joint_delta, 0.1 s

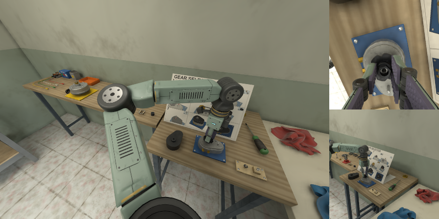R joints -32 108 77 119 68 92 -143, 569 -207 933, 0 0 -100, 81 -59 0, 22. Torso joints 614. Base. Camera 242 1 1356, 78 1 -62, 1 -100 0

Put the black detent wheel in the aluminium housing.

R500499502501502498500491 B500500500
